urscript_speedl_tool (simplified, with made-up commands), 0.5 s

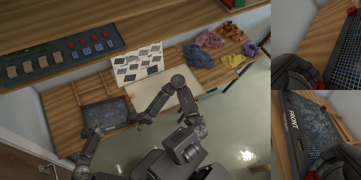R 28 1312 445, 1 100 -1, -86 1 50, 17, tips 11 25 104, 20 54 105, 5 55 104, -8 33 52, -18 33 47. L -267 1311 351, 0 100 0, 96 0 -27, 18, tips 14 -25 104, 20 -54 105, 6 -55 105, -8 -34 54, -17 -33 48. Base. Camera 1362, 4 88 47, 100 -4 0

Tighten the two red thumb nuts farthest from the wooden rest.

right: speedl(in_tool([0.000, 0.000, 0.000, -0.01, -0.01, 1.84]), a=5)
right: rq_move(243)
right: set_thumb([-0.004, -0.045, 0.028])
right: set_index([0.003, 0.024, 0.010])
right: set_middle([0.000, 0.024, 0.014])
right: set_ring([0.000, 0.000, -0.006])
right: set_little([-0.001, -0.001, -0.006])
left: speedl(in_tool([-0.003, -0.002, 0.000, -0.01, 0.00, 0.54]), a=5)
left: rq_move(246)
left: set_thumb([-0.002, 0.011, 0.004])
left: set_index([0.000, -0.003, 0.001])
left: set_middle([0.000, -0.005, 0.002])
left: set_ring([0.000, 0.000, -0.006])
left: set_little([-0.001, 0.001, -0.005])
set_base([0.000, 0.000, 0.000])
